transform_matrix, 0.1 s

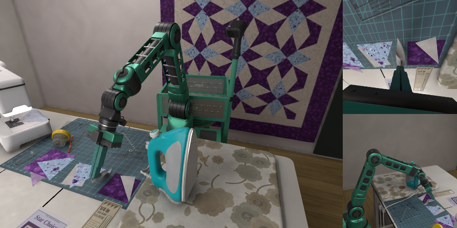R 893 -257 55, 45 -19 -87, 37 93 0, 2. Camera 1387 133 575, -87 -19 -45, -21 98 -1
matrix: -0.812 0.374 0.449 0.893 0.325 0.927 -0.186 -0.257 -0.485 -0.005 -0.874 0.055; gripper: 0.002

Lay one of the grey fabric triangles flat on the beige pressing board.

matrix: -0.813 0.374 0.447 0.876 0.325 0.927 -0.185 -0.254 -0.483 -0.005 -0.875 0.092; gripper: 0.000
